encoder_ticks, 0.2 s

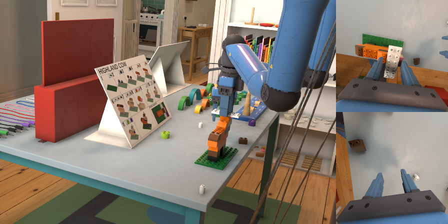R joints 4 -6 101 0 -95 63, 400 -240 62, 0 0 -100, 92 38 0, 49. L joints -47 2 110 0 -112 -131, 323 -45 154, 0 1 -100, 4 -100 -1, 49. Torso joints 733. Base. Camera -66 1207 520, 42 -86 -29, -89 -46 7
2097,1984,3199,2048,962,2767,49,1511,2068,3297,2044,777,563,49,733,0,0,2048

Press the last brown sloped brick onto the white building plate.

2097,1984,3198,2048,962,2767,49,1511,2072,3309,2044,761,563,49,733,0,0,2048
